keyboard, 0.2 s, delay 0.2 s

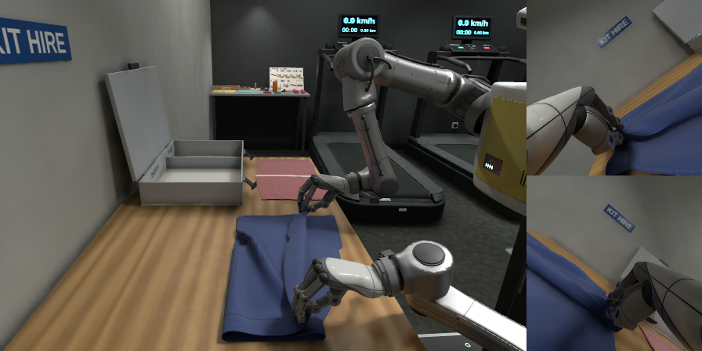R 125 433 915, -64 76 -2, -76 -64 -4, 0, tips 16 37 133, 25 51 134, 6 51 135, -11 51 131. L 73 434 502, -64 77 -4, 77 64 4, 0, tips 16 -35 134, 25 -51 135, 3 -51 136, -11 -50 131. Base. Camera 479, 1 34 94, 100 -2 0

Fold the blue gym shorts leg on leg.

R> d5 f1 w2 l2 L> d1
